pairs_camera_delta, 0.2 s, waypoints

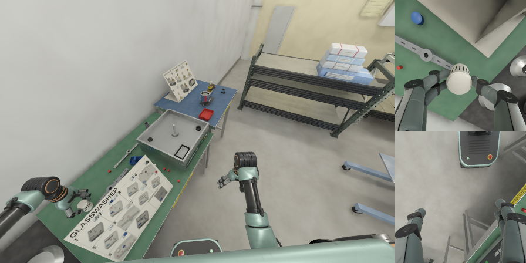R 191 275 708, 0 68 74, -100 5 -5, 126, tips 0 -75 146, 12 74 147, -12 74 147. L -556 357 654, 0 68 74, 8 73 -68, 36, tips 0 26 145, 12 -26 147, -12 -27 147. Base. Camera 1661, 0 -68 -74

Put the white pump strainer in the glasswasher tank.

R: position x=+0 y=+1 z=-3 rotation rx=+0.2 ry=+0.0 rz=+0.0 | L: position x=+0 y=+2 z=-3 rotation rx=+0.2 ry=+0.0 rz=+0.0 grip=-15 thumb thumb_x=+0 thumb_y=-16 thumb_z=-6 index index_x=+0 index_y=+13 index_z=-4 middle middle_x=+0 middle_y=+14 middle_z=-4 | base forward=+20 left=-3 turn_left=-1.5
